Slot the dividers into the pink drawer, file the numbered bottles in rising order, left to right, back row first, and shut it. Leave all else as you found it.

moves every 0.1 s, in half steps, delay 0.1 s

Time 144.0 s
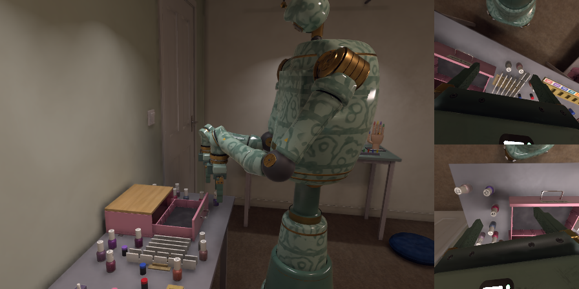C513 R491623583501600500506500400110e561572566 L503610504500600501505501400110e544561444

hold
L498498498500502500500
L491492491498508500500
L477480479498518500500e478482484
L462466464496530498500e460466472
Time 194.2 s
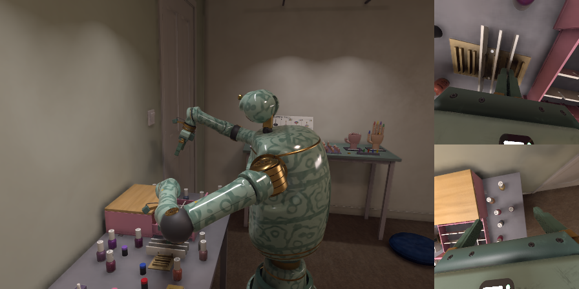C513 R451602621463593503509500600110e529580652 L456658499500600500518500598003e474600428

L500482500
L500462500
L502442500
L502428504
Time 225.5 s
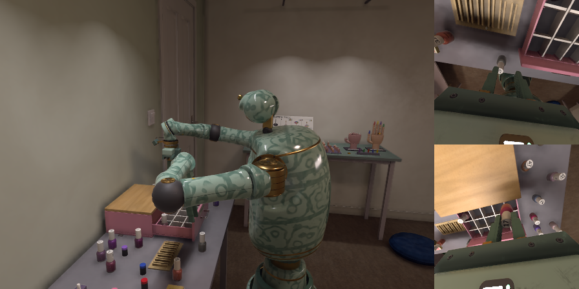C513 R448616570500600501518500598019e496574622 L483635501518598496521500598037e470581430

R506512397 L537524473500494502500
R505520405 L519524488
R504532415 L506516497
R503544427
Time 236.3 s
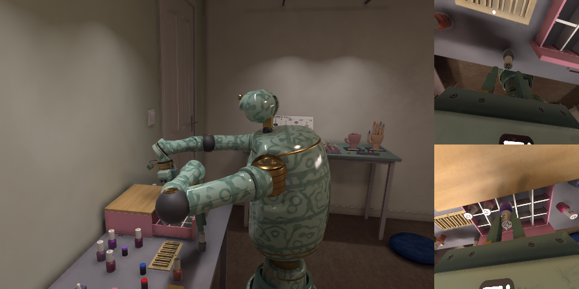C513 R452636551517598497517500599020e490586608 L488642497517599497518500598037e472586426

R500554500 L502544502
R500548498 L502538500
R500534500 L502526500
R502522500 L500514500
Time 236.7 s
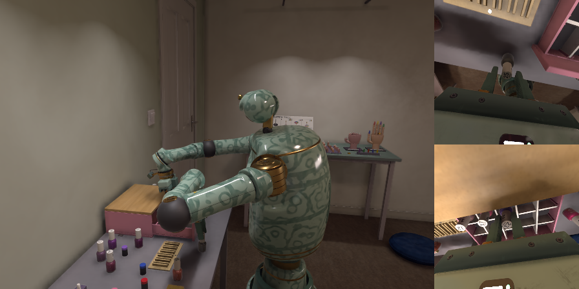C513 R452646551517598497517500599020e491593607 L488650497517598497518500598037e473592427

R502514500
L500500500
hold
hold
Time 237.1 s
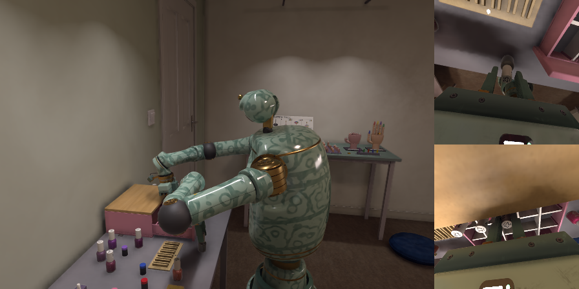C513 R452649551517598497517500599020e491594607 L488651497517598497518500598037e473593427

R500502500500500500511 L502500500500500500463
R500500500
L500498500
R502494502
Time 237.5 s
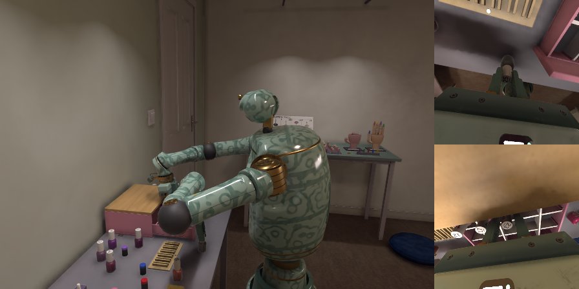C513 R452649551517598497517500599031e491594607 L488651497517598497518500598020e473593427

hold
R502492500 L502496500
R502480500 L502482500
R500466500 L502462500
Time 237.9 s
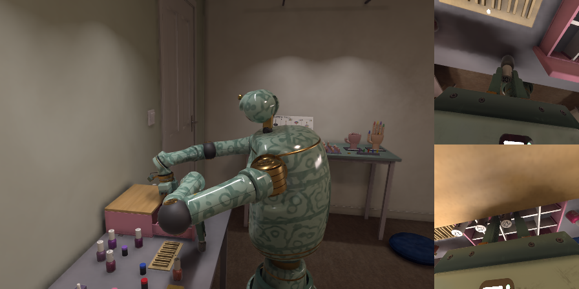C513 R452647552517598497517500599031e491593607 L488650497517599497518500598020e473592427

R501450508 L500438500
R501442522 L498420502
R498446553500500504500 L495406513
R498458581501500506503 L489400527
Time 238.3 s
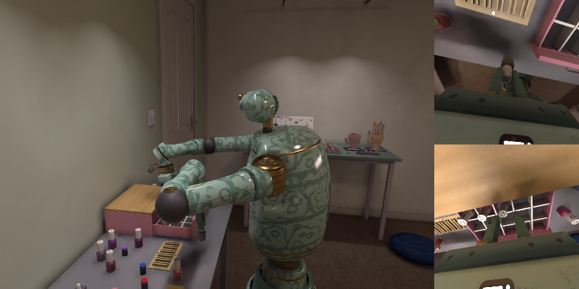C513 R452636556516599497517500599031e492586612 L488635498517599497518500598020e471580427

R496472601501500506500 L477406547
R497484607501500506500 L467422564
R495492609503500508500 L459440577
R497496609503500508500 L456460588
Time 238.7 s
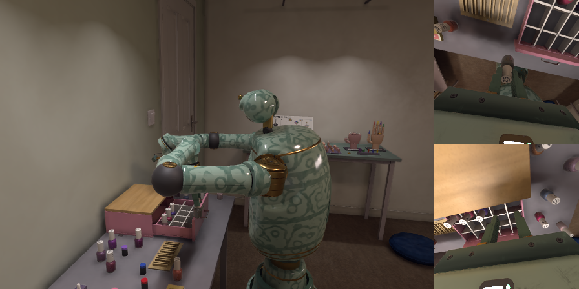C513 R451632579511599498517500599034e500585627 L481618511517598496518500598020e467567440

R497498607501500506500 L453476592
R495500607501500506500 L449488597
R494504605503500508503 L449496597
R496504599503500508500 L449502597
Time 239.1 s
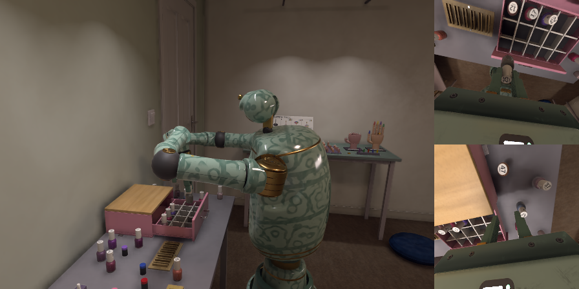C513 R450633601506600499517500599036e509586638 L472614531518598496518500598020e464565460

R497506595503500506500 L451506594
R497512591501500506500 L453510592
R497522579501500506500 L454518586
R498528567503500506500 L457526580
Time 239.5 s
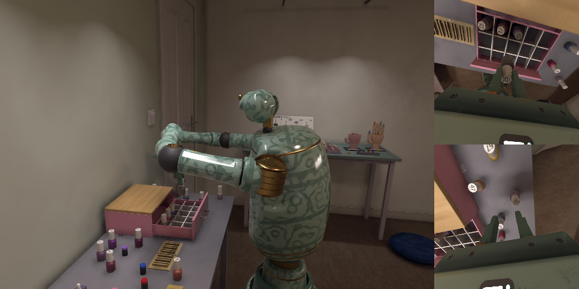C513 R449636620502600499517501599037e517589643 L462616550518598496518500598020e465567481

R499530540 L462536569
R500528518 L467546560
R500516502 L475558543
L483562528
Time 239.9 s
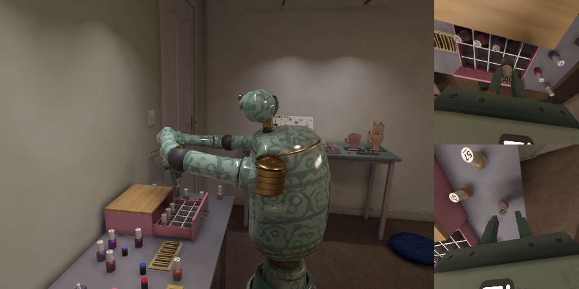C513 R449641626501600500516500599037e519592644 L455625563518598496518500598020e470574497

R500498498 L491554513
L498540504
L500522498
hold
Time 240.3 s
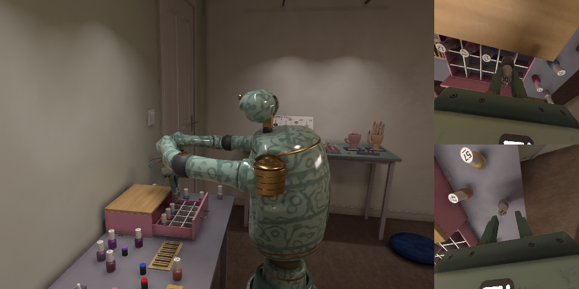C513 R449641625500600500517500599037e519592644 L454633565517598497518500598020e472580499

hold
hold
hold
L500514498
L500532498
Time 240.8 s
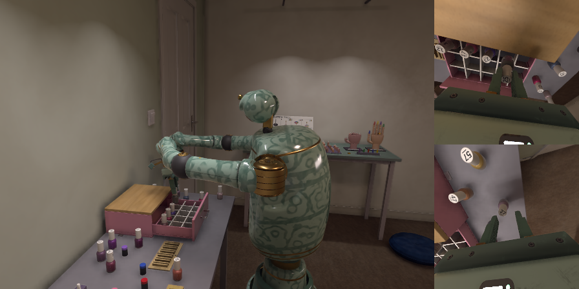C513 R449641625500600500517500599037e519592644 L454634565517598497518500598020e472580499

L502548498500498502500
L502552498
L502546498
L502534500
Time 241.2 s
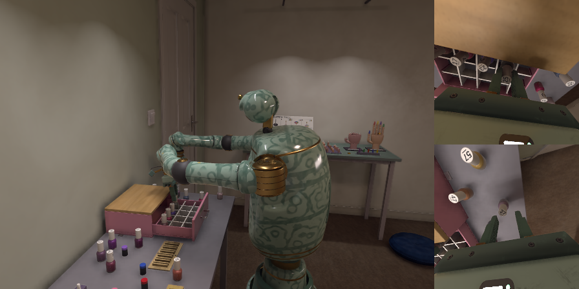C513 R449641625500600500517500599037e519592644 L454645564517599497517500599020e472587498

L500522500
L500514500
hold
hold
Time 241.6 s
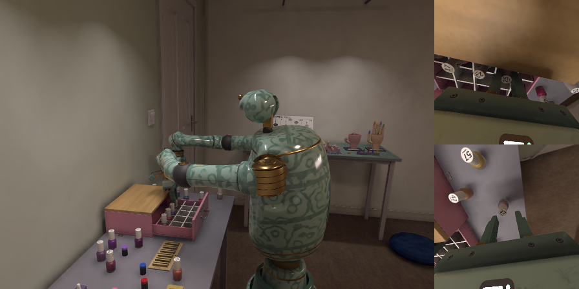C513 R449641625500600500517500599037e519592644 L454647564517599497517500599020e473589499

hold
L502504500500500500511
L502502500
hold
hold
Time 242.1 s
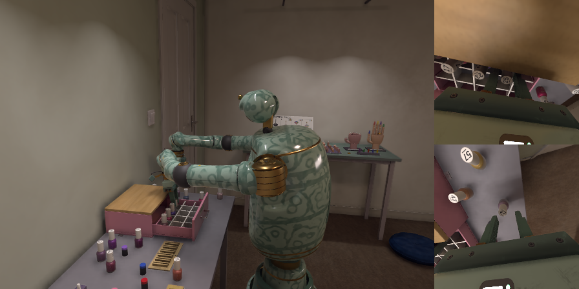C513 R449641625500600500517500599037e518592644 L454648564517599497517500598031e473589499

L502494500
L500492500
L500480500
L502466498
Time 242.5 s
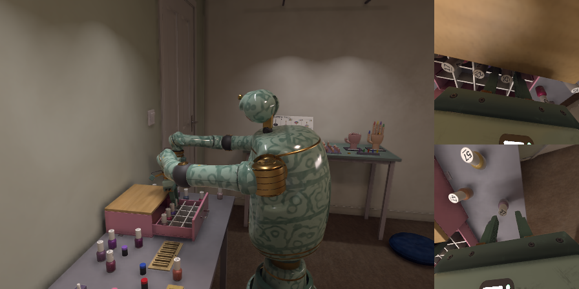C513 R449641625500600500517500599037e519592644 L454647564517599497517500599031e472588499

L503454490
L505452477
L508458449500500502500
L513468420500500502500e464474404
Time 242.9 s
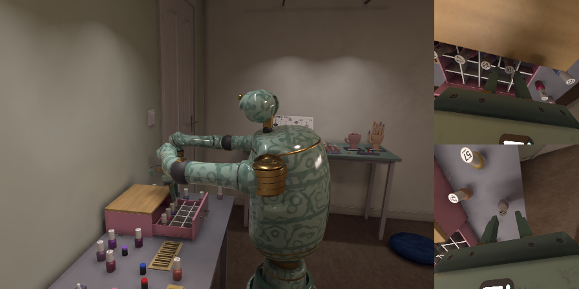C513 R449641626500600500517500599037e519592644 L455638561516599497517500598031e468583491

L516480401500500504500
L517488393500500504503
L517494391
L517496391500500502500
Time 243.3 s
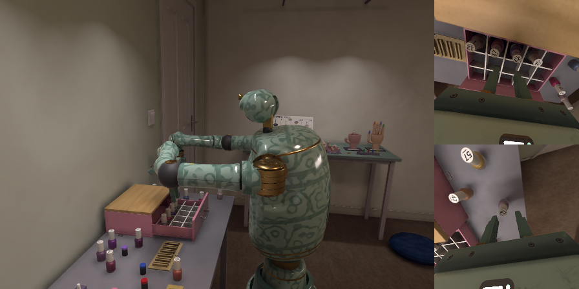C513 R449641625500600500517500599037e519592644 L457634541512599498517500599034e463580467

L519500391500500504500
L519500391
L519500391498500502500
L519500393498500504500
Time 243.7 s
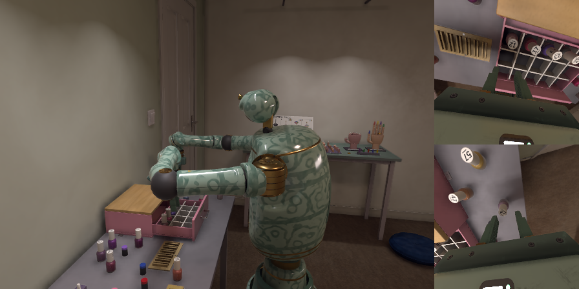C513 R449641625500600500517500599037e519592644 L460634519509600499517499599034e465580444

L519500393498502504500
L517500391500502504500
L517500391500500504500
L517502393498500502503
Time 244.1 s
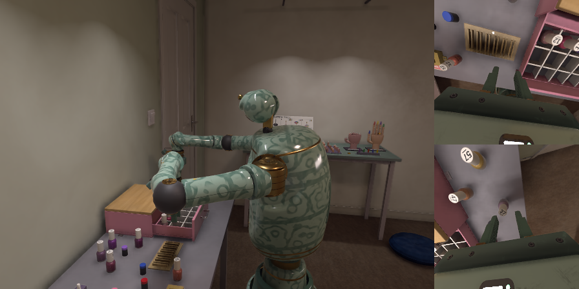C513 R449641625500600500517500599037e519592644 L464634496505600500518499598034e474580422

L518502395498500502500
L516502399500500504500
L517506403500500504500
L515508410498500504500
